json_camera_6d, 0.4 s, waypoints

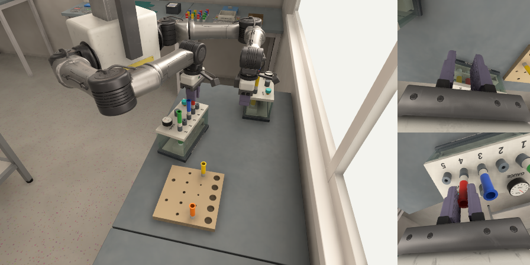R -22 -143 945, 0 74 67, -47 59 -65, 15. L 180 -128 965, -1 74 67, -24 65 -72, 26. Base. Camera 739, 1 -74 -67
{"right": {"position": [-0.022, -0.143, 0.945], "rotation": [0.881, 0.320, -0.349, -0.474, 0.590, -0.654], "gripper": 0.015}, "left": {"position": [0.180, -0.128, 0.965], "rotation": [0.972, 0.164, -0.170, -0.236, 0.650, -0.723], "gripper": 0.026}, "base": [0.000, 0.000, 0.000]}

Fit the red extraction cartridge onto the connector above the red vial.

{"right": {"position": [-0.022, -0.138, 0.950], "rotation": [0.957, 0.198, -0.214, -0.292, 0.642, -0.709], "gripper": 0.011}, "left": {"position": [0.180, -0.128, 0.965], "rotation": [0.972, 0.164, -0.170, -0.236, 0.649, -0.723], "gripper": 0.026}, "base": [0.000, 0.000, 0.000]}
